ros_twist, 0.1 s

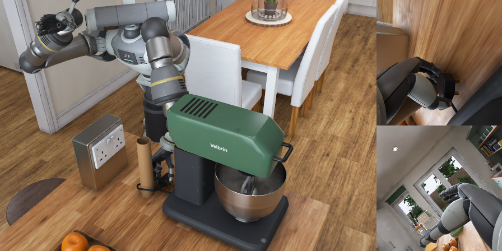R 601 50 490, 49 87 6, 83 -49 27, 81, tips 13 -10 103, 18 89 104, 3 90 105, -11 90 102, -24 88 86. L 618 427 29, 49 40 -78, 1 89 46, 41, tips 11 -11 105, 20 -64 106, 6 -64 105, -9 -36 47, -18 -35 43. Camera 1406 1002 929, -70 -42 -57, -51 86 -2

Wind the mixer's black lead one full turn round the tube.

right_twist: {linear: {x: 0.000, y: 0.000, z: 0.000}, angular: {x: 0.00, y: 0.00, z: 0.00}}
right_gripper: {position: 0.081}
right_thumb: {thumb_x: 0.000, thumb_y: 0.000, thumb_z: 0.000}
right_index: {index_x: 0.000, index_y: 0.000, index_z: 0.000}
right_middle: {middle_x: 0.000, middle_y: 0.000, middle_z: 0.000}
right_ring: {ring_x: 0.000, ring_y: 0.000, ring_z: 0.000}
right_little: {little_x: 0.000, little_y: 0.000, little_z: 0.000}
left_twist: {linear: {x: 0.017, y: -0.015, z: -0.011}, angular: {x: -0.51, y: -0.45, z: -0.01}}
left_gripper: {position: 0.026}
left_thumb: {thumb_x: 0.000, thumb_y: 0.000, thumb_z: 0.000}
left_index: {index_x: 0.000, index_y: 0.000, index_z: 0.000}
left_middle: {middle_x: 0.000, middle_y: 0.000, middle_z: 0.000}
left_ring: {ring_x: 0.000, ring_y: 0.000, ring_z: 0.000}
left_little: {little_x: 0.000, little_y: 0.000, little_z: 0.000}
